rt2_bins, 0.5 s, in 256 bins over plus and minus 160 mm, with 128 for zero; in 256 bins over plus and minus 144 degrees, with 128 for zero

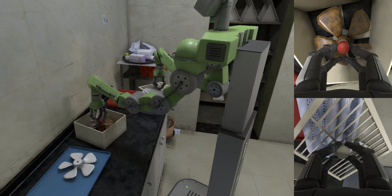R 506 -273 195, 0 0 -100, -87 -50 0, 6, tips 20 -10 145, 18 12 145, -18 8 145, -18 -10 145. L 653 210 101, 0 0 -100, 8 100 0, 24, tips 19 20 147, 18 -20 147, -18 -8 143, -18 9 143. Base. Camera -236 938 788, 52 -74 -43, -82 -58 0

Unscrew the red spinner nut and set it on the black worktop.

0 128 128 128 128 128 128 255 129 128 129 128 128 128 128 128 128 128 128 128 121 140 128 128 128 184 235 128 130 128 128 125 129 128 126 129 128 131 129 128 128 128
